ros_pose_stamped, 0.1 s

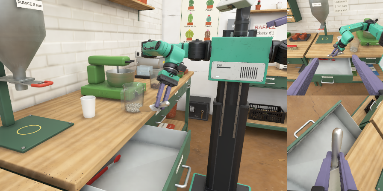R 438 -275 989, 55 -10 -83, 52 -74 43, 16. L 382 80 1290, 7 -93 -35, -100 -8 3, 80. Camera 1154 -49 1246, -89 -37 -28, -38 92 0
right_pose: {position: {x: 0.4382, y: -0.2750, z: 0.9893}, orientation: {x: 0.897, y: 0.332, z: 0.250, w: 0.149}}
right_gripper: {position: 0.0156}
left_pose: {position: {x: 0.3820, y: 0.0796, z: 1.2901}, orientation: {x: 0.610, y: -0.551, z: 0.412, w: 0.394}}
left_gripper: {position: 0.0800}

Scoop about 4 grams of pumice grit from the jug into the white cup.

right_pose: {position: {x: 0.4270, y: -0.2936, z: 1.0228}, orientation: {x: 0.915, y: 0.256, z: 0.262, w: 0.166}}
right_gripper: {position: 0.0000}
left_pose: {position: {x: 0.3821, y: 0.0798, z: 1.2901}, orientation: {x: 0.610, y: -0.551, z: 0.412, w: 0.393}}
